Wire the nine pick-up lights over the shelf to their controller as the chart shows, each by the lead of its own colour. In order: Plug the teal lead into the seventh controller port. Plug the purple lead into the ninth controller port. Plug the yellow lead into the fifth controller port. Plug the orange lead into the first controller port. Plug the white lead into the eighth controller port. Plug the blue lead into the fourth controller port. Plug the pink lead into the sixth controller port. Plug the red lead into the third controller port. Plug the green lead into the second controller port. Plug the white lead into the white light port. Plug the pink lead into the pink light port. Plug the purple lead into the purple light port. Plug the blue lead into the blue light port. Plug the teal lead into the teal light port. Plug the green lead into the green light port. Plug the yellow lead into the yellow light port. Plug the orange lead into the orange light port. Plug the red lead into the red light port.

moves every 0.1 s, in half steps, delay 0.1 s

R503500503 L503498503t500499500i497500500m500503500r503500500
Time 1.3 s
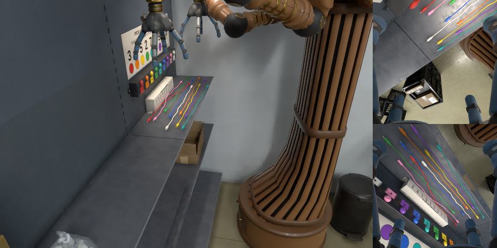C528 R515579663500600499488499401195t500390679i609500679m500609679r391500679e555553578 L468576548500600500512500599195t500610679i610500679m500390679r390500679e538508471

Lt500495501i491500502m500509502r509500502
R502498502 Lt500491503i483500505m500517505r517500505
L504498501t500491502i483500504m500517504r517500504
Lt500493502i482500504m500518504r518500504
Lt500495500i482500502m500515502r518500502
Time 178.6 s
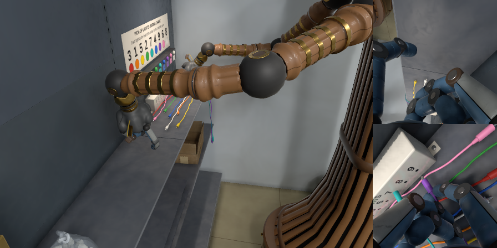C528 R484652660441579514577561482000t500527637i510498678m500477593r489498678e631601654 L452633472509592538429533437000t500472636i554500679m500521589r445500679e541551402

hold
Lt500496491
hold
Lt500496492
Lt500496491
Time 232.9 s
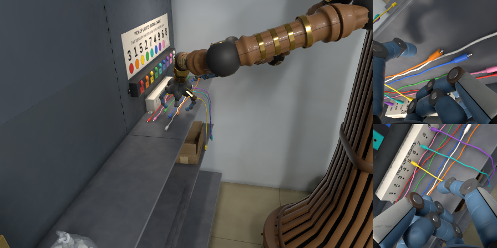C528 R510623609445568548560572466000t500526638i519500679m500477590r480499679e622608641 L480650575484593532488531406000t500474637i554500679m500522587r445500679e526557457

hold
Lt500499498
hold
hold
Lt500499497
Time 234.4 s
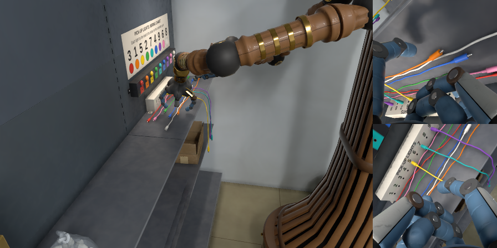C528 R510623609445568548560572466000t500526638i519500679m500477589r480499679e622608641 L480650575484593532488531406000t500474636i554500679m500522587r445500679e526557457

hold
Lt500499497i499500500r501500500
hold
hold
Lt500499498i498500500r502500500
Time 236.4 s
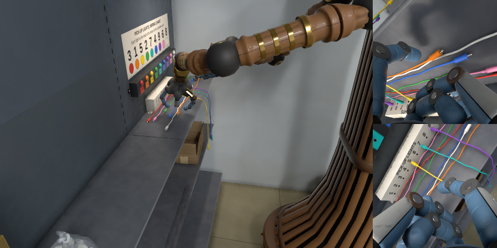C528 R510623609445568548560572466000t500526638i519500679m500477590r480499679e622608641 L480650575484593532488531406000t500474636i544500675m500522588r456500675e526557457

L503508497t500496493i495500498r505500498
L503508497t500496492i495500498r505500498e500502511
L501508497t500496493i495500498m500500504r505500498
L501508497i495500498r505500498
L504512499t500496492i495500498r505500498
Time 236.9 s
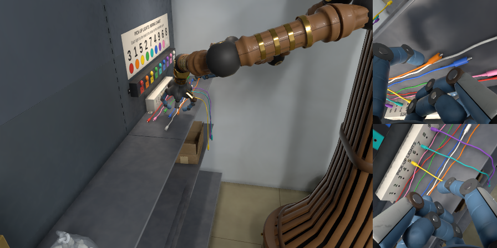C528 R510623609445568548560572466000t500526638i519500679m500477590r480499679e622608640 L480652574484593532488531406000t500473636i537500672m500522588r463500672e526557457

L503510497t500496491i495500498r505500498
L503510497t500496493i495500498r505500498
L503510497t500496492i495500498r505500498
L503510497t500496493i495500498r505500498
L503510497i495500497m500500504r505500497
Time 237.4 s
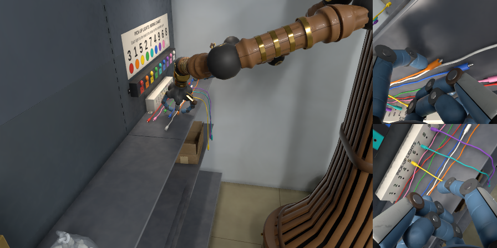C528 R510623609445568548560572466000t500526638i519500679m500477590r480499679e622608640 L480656574484593532488530406000t500473636i529500669m500522589r471500669e527560458

L503512497t500496491i495500497r505500497
L504510499i495500498r505500498
L504506499t500496492i496500497r505500497
L503504497i496500497r504500497
L501504497i496500497r504500497
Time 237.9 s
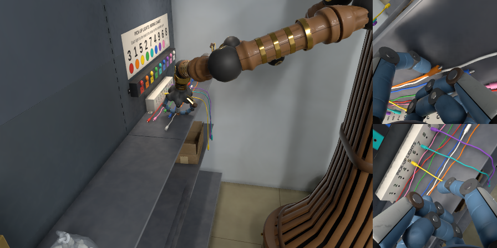C528 R510623609445568548560572466000t500526638i519500679m500477590r480499679e622608640 L480659574484593532488531406000t500473636i522500665m500522589r478500665e527561458

L502504499i496500497r504500497
L502504499t500496491i496500497r504500497
L501504497i496500497r504500497
Lt500496493i496500497r504500497
Lt500496492i496500497r504500497
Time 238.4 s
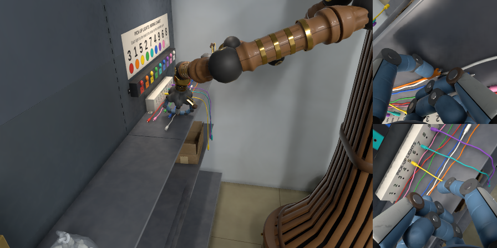C528 R510623609445568548560572466000t500526638i519500679m500477590r480499679e622608640 L480661574484593532488531406000t500473636i516500660m500522588r484500661e528562458

Lt500496493i496500497r504500497
Lt500496494i496500497r504500497
L504498499m500500505r504499497
hold
Rm500500502 Lt500496494
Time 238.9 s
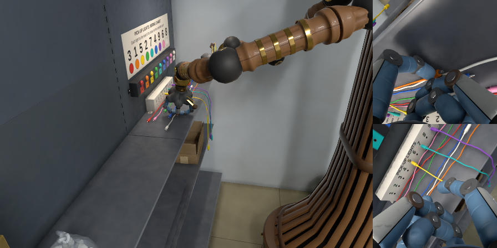C528 R510623609445568548560572466000t500526638i519500679m500477589r480499679e622608641 L480661574484593532488531406000t500472637i513500658m500522590r486500659e528562458

hold
Lt500496494r504500497
L502496499
L502492499
L502488499
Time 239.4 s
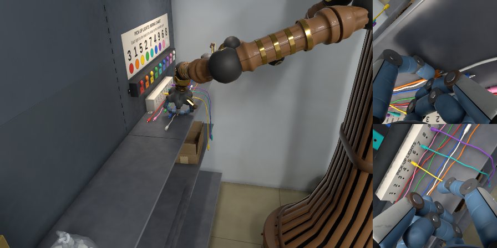C528 R510623609445568548560572466000t500526638i519500679m500477590r480499679e622608641 L480661574484593532488531406000t500472638i513500658m500522591r486500659e528562458

L502484495e494488507
L500472487500502500500
L496462476500506500500
L489470453500516500500
L483482432502526499500
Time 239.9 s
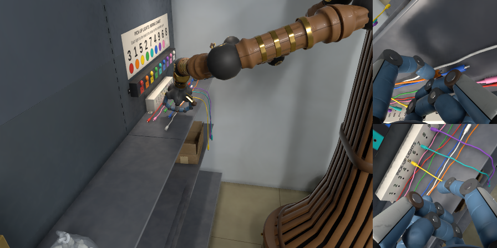C528 R510623609445568548560572466000t500526638i519500679m500477589r480499679e622608641 L479655571484593532486530406000t500471638i513500658m500522590r486500659e527558455

L478492416502530499500e508500440
R502498493 L477498415503532501500e509502443
R497500475501496502500 L479498418503532501500e512508451
R492502454501490502500 L481498424502532499500e512510462
R486502433503486501500 L481500430502534499500
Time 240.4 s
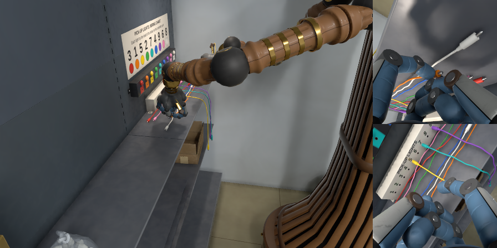C528 R509623607444568548560573467000t500527638i519500679m500477590r480499679e621609640 L474653551493593537460532414000t500472638i513500658m500522590r486500659e529558437

R482504415503484501500 L484500438502534499500
R481504407503482501500 L486498445503532501500
R479504403501480502500 L488498451501532502500
R479504403501480502500 L489498453501532502500e499504504
R482504404501478504500 L490498455502534499500e498504511
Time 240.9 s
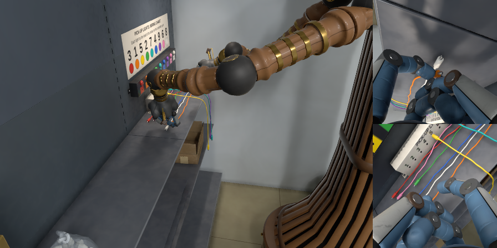C528 R503624583437566540564574478000t500526638i519500679m500477590r480499679e610607633 L469653534505592539435533431000t500472638i513500658m500522591r486500659e532561430

R482504404501478504500 L489498453500534500500e497504514
R480504405501480502500 L490498455501532502500e497504514
R478506406501478502500 L488498455503532501500e496502518
R478510406501476504500 L490498455503532501500
R477520408498474505500 L491498457501532502500
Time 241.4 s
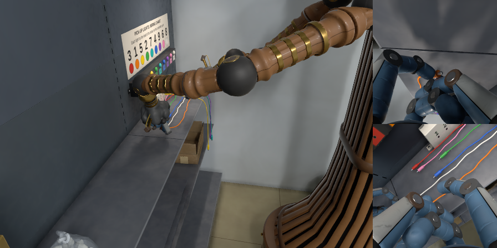C528 R495626553428564527566575494000t500527638i519500679m500477590r480499679e596604620 L465653519518591537415534459000t500472638i513500658m500522590r486500658e532561430

R477528413495472504500 L489498457500532500500
R475540420491468505500 L490498461500530500500
R472548425489464506500 L493498464501528502500
R475552431488464507500 L496496472501524502500
R475552432488464507500e506506500 L499496479498516501500
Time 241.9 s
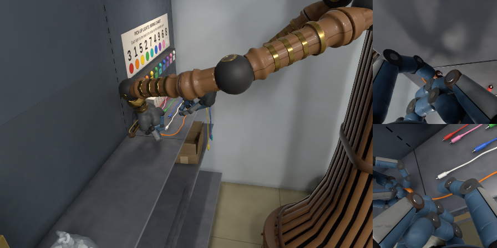C528 R487635530422562505563578507000t500526638i519500679m500477590r480499679e593604616 L462653508527591533407533484000t500471638i513500658m500522590r487500658e531561434

R475550439489466506500e503504497 L500498489498508501500
R478544446489470504500
R485534459491476503500
R490522474492484503500
R496510489494490502500
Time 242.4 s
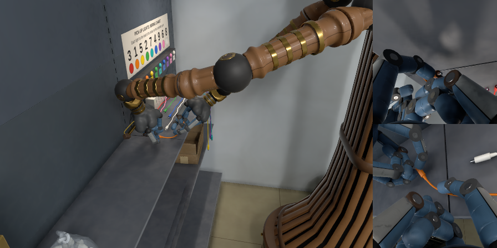C528 R479648513422558479556581517000t500527638i519500679m500477589r480499679e593604614 L461653505529591530406533491000t500472638i513500658m500522590r487500658e530561436

hold
hold
R503498503500500500500
hold
hold
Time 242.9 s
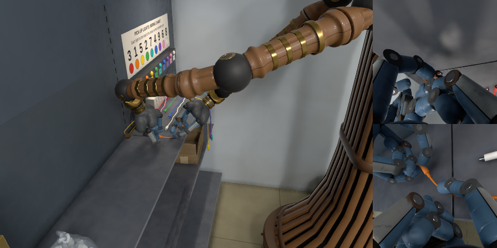C528 R479650511422557474555582518000t500527638i519500679m500477590r480499679e593604615 L461653505529591530406533491000t500472638i513500658m500522590r487500658e530561436

hold
R504498505
L506498504
R503498503
hold
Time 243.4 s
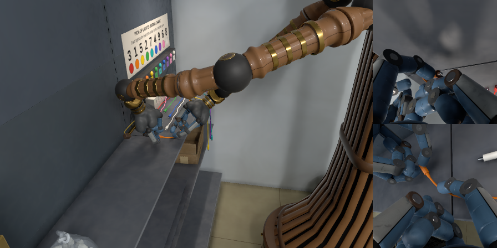C528 R479650511422557474555582518000t500527638i519500679m500477589r480499679e593604615 L461653506529591530406533491000t500471638i513500658m500522590r487500658e530561436

hold
hold
R484496497500502500500t500508486m500501513
R465494492501502497500t500508485 L504496501
R457500488501502497500t500507485
R457506488501502497500m500501512
